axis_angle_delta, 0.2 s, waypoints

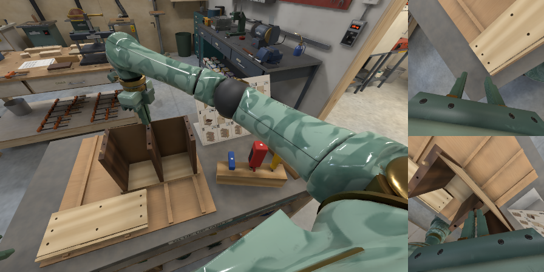R 564 -79 1142, 0 0 -100, 72 -70 0, 6. L 428 359 1011, 40 0 -92, -84 -41 -36, 40. Base. Head -30 45. Camera 106 -41 1479, 61 -35 -71, -50 -87 0

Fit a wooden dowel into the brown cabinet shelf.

right position: -0.2 0.2 -0.5; rotation: -0.02 0.05 1.00 0.5; gripper: 0.0
left position: 0.0 0.0 0.0
base: 0.0 0.0 0.0
head: 0.2 0.0
